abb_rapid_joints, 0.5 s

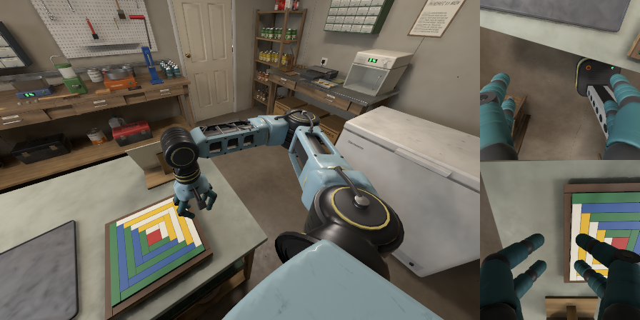R joints 85 55 -82 126 90 -95 -4, 381 -170 186, 0 0 -100, 27 96 0, 35, tips 19 -26 131, 19 26 131, -19 26 131, -19 -25 131. L joints 72 82 -46 107 -84 115 -64, 393 412 303, 0 0 -100, 0 -100 0, 112, tips 19 66 131, 19 -66 131, -19 -66 131, -19 66 131. Torso joints 723. Base. Head -47 42. Camera 110 -61 610, 50 -55 -67, -73 -68 0
T_ROB_R: MoveAbsJ [85.1,55.3,-81.6,125.7,90.2,-95.2,-4.1], vmax, fine, tool0;
T_ROB_R: g_MoveTo 35.1;
T_ROB_R: Set_thumb [18.8,-25.5,131.3];
T_ROB_R: Set_index [18.6,25.8,130.8];
T_ROB_R: Set_middle [-18.6,25.9,130.6];
T_ROB_R: Set_ring [-18.6,-25.3,130.6];
T_ROB_L: MoveAbsJ [71.6,81.8,-45.9,107.3,-84.4,115.5,-64.2], vmax, fine, tool0;
T_ROB_L: g_MoveTo 111.7;
T_ROB_L: Set_thumb [18.6,66.1,131.0];
T_ROB_L: Set_index [18.6,-66.1,131.0];
T_ROB_L: Set_middle [-18.6,-66.1,131.0];
T_ROB_L: Set_ring [-18.6,66.1,131.0];
Set_torso [722.8];
Set_base [0.0,0.0,0.0];
Set_head [-47.3,42.0];

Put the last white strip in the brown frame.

Stop;
